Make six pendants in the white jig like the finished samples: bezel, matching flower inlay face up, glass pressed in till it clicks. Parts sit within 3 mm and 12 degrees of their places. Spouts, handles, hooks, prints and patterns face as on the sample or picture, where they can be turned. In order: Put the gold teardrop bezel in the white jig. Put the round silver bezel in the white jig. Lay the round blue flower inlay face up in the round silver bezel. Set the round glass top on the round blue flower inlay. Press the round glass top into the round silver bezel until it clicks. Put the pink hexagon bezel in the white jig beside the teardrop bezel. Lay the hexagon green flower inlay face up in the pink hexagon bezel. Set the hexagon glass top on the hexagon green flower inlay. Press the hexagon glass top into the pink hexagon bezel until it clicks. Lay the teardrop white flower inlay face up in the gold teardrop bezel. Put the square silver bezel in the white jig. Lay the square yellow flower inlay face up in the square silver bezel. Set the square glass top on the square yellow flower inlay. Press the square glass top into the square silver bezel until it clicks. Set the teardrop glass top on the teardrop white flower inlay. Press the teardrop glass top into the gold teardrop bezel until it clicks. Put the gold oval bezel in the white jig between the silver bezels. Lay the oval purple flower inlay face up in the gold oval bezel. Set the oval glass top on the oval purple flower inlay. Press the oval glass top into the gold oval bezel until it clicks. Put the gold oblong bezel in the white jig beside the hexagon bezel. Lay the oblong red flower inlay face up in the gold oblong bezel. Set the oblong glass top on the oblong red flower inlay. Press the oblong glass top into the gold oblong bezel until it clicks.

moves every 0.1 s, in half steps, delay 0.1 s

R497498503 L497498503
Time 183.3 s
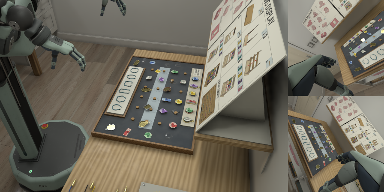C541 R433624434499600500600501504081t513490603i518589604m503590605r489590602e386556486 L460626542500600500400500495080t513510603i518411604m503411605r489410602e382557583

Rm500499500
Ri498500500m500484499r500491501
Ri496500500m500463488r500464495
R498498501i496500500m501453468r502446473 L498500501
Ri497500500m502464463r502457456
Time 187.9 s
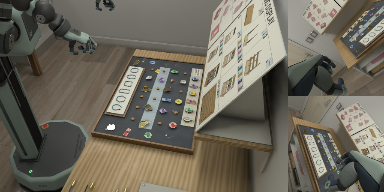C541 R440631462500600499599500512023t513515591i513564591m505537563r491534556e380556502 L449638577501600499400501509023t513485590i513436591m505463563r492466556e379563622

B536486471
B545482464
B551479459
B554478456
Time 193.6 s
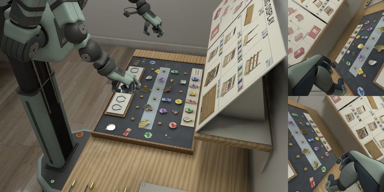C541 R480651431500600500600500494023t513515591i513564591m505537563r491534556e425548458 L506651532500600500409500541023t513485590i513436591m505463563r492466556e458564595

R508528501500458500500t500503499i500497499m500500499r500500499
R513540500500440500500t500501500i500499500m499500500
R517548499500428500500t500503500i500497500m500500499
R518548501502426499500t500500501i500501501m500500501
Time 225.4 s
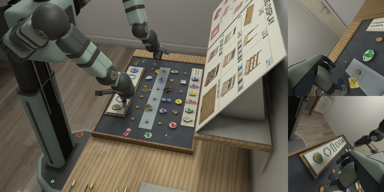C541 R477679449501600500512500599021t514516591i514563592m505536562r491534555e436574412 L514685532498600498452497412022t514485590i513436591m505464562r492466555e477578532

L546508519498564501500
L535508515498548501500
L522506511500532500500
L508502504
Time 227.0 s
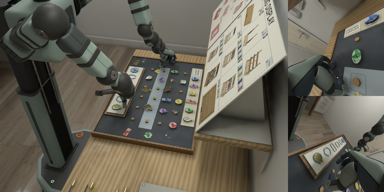C541 R477679449501600500512500599021t514516591i514563592m505536562r491534555e436574412 L524694535498600499419497441022t514485590i514437591m505464562r492466555e481583536

hold
Lt500499500i500501501
Lt500496500i500504501
hold
Lt500496500i500504501
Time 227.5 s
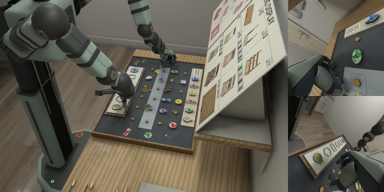C541 R477679449501600500512500599021t514516591i514563592m505536562r491534555e436574412 L524694535498600499419498441019t514482590i514438591m505464562r492466555e481583536

Lt500497500i500505500
hold
Lt501498500i501505500
Lt500502500i500501500
Lt500499499i500503499m500500499r500500499
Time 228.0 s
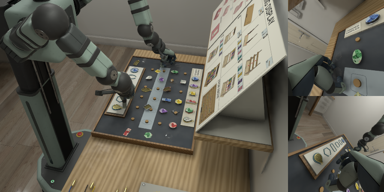C541 R477679449501600500512500599021t514516591i514563592m505536562r491534555e436574412 L524694535498600499419497441016t514481590i514441591m505464562r492466555e481583536

Lt500498499m500500497r500500497
Lt500496499i500504499
Lm500500497
Lm500500497r500500498
Lr500500498
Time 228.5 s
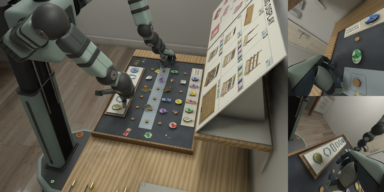C541 R477679449501600500512500599021t514516591i514563592m505536562r491534555e436574412 L524694535498600499419497441014t514480590i514442591m505463559r492466552e481583536

Lm500500497r500500498
Lr500499498
hold
L496498501
hold
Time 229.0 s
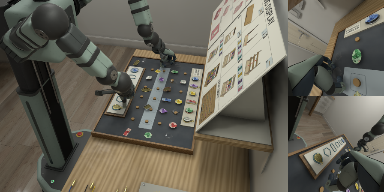C541 R477679449501600500512500599021t514516591i514563592m505536562r491534555e436574412 L524694535498600499419497442014t514479590i514442591m505463555r492465549e481583536

L497498500
L498498501t501496499i501505499m500499499r500499499
L498496501
hold
L498494501
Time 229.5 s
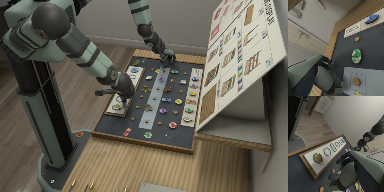C541 R477679449501600500512500599021t514516591i514563592m505536562r491534555e436574412 L524693535497600498419497442015t514480590i514442591m505463554r492464548e481583536

L498484501
L496472501
L485466497
L465466492
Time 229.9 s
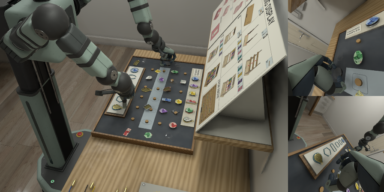C541 R477679449501600500512500599021t514516591i514563592m505536562r491534555e436574412 L523690535497600498419497442015t514480590i514442591m505462554r492464548e479579537

L435474480
L408482469
L391492464
L386498464
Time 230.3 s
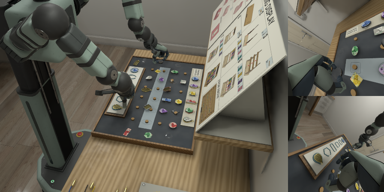C541 R477679449501600500512500599021t514516591i514563592m505536562r491534555e436574412 L509685530498600498419497442015t514480590i514442591m505462554r492464548e473573530

L390504466e481508454
L397508468e500524469
L421508476e512530483
L450506486e506522485
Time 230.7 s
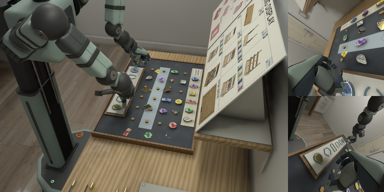C541 R476679449501600500512500599021t514516591i514563592m505536562r491534555e437574412 L487686522498600498419497442015t514480590i514442591m505462554r492464548e472576523

L476504496
hold
hold
hold
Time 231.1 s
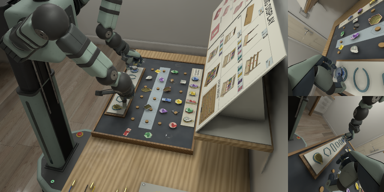C541 R477679449501600500512500599021t514516591i514563592m505536562r491534555e437574412 L483687521497600498419497442015t514480590i514442591m505462554r492464548e471578521

hold
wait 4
L500506500499500498500e507512499
L499510498499500496500e512522498
L499510498e514524501
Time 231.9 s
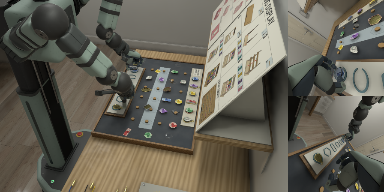C541 R477679449501600500512500599021t514516591i514563592m505536562r491534555e437574412 L483688521499600498419498442015t514480590i514442591m505462554r492464548e472579521

L498506501e512518506
Le509510505
L497502503
hold
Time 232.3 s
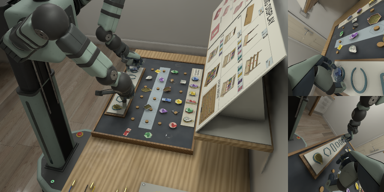C541 R477679449501600500512500599021t514516591i514563592m505536562r491534555e437573412 L483689521499600498419498442015t514480590i514442591m505462554r492464548e474582522

hold
hold
hold
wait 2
L497500503
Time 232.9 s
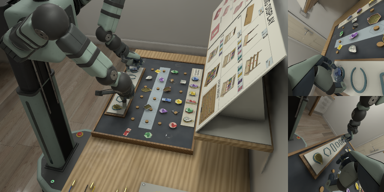C541 R477679449501600500512500599021t514516591i514563592m505536562r491534555e437574412 L483689521499600498419498442015t515480590i515442591m505462554r492464548e474582522

hold
Lt499496499m500500499r500500499
hold
Lt499498499i500503499
Lt501500500i500500501m500500501r500500501
Lt501501500i500499500m500500501r500500501
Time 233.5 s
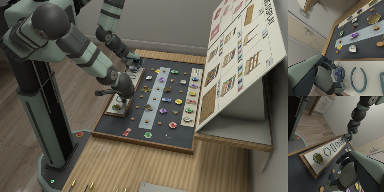C541 R477679449501600500512500599021t514516591i514563592m505536562r491534555e437574412 L483689521499600498419498442015t514480591i514442591m505462554r492464548e474582521

hold
Lt500502500i500498500
Lt500502500i500498500
Lt500502500i500497500m500500501r500500501
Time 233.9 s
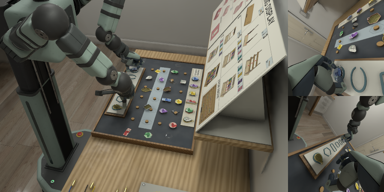C541 R477679449501600500512500599021t514516591i514563592m505536562r491534555e437574412 L483689521499600498419498442018t515482591i514440592m505462554r492464548e474582521

Lt499502500m500501504r500501504
Li499499500m500501506r500501504
Lm500501506r500501504
Lr500501503
Lr500501503
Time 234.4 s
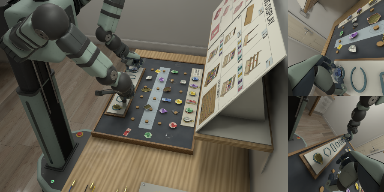C541 R477679449501600500512500599021t514516591i514563592m505536562r491534555e437574412 L483689521499600498419498442020t514483591i514438592m505464561r492466553e474582521

hold
L498494501m500500501
L498486501
L498482504502500499500t500496500i500503500
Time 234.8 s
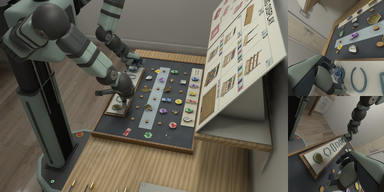C541 R477679449501600500512500599021t514516591i514563592m505536562r491534555e437574412 L483688520499600498419498442020t514483591i514438592m505464562r492466555e474581522

L497486505504500499500t501493500i501507500
L497494505504500499500t501490500i501510500
Lt501490500
L500502503
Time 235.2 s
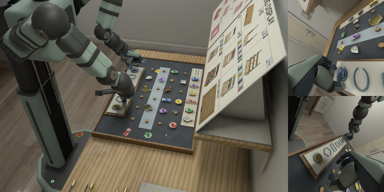C541 R477679449501600500512500599021t514516591i514563592m505536562r491534555e437574412 L483686521500600500419500442006t515474591i515447592m505464562r492466555e473580521

L500508503t500501499i501502499
L498512501t500497496i502510495m500500498r500500498
L497514503t500504500i500503500m500499500r499500500
L497512503t500500501r500500501
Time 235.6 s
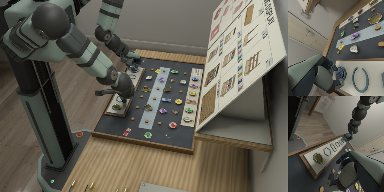C541 R477679449501600500512500599021t514516591i514563592m505536562r491534555e437574412 L483688521500600501419500442000t515471589i516454589m505464561r492466554e473582520

L498512501t500501501i500499502m500500501r500500501
L497520503t501493498i501506498m500500499r500500499
L498530504t502486494i503512493m500500497r500500497
L497530503t502486494i502512494m500500497
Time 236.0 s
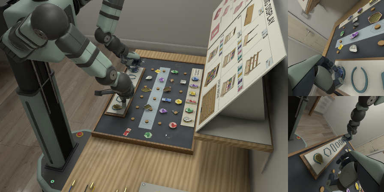C541 R476679449501600500512500599021t514516591i514563592m505536562r491534555e437574412 L483689521501600501419501442000t515467585i517457586m505463561r491466554e474583520

L496528501t501491498i501507498m500500497r500500498
Lt502492499i501506499m500500497r500500498
Lt501493500i500506500r500500498
Li500505500m500500497r500500498
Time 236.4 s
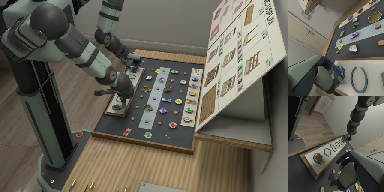C541 R476679449501600500512500599021t514516591i514563592m505536562r491534555e437574412 L483690521501600501419502442000t515467585i518458586m505463557r492466551e474583520

L496520501r500500498
L496510501t501494501i498502502m500500498r500500498
L497490503t501495501
L495468504501500502500t501501503i497496504m500500503r500500502
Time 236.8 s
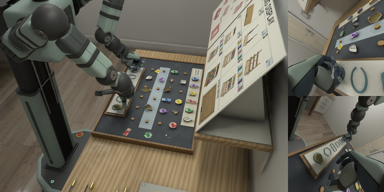C541 R477679449501600500512500599021t514516591i514563592m505536562r491534555e437574412 L483689521500600500419500442000t514466587i517458588m505463555r492466549e473582520

L495458504t501507503i498491503m500501506r500500505
L494462502t500509503i498489503m500500504
L496478501t500507502m500500502r500500504
L498490501m500500502
